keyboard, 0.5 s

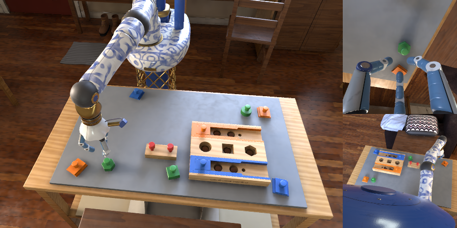R -242 725 471, -4 100 -4, -32 -5 -95, 38, tips 0 -27 147, 23 13 147, -23 13 146. Base. Camera 843, 0 76 65, 100 -1 0

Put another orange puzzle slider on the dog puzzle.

B 0 -8 0.0
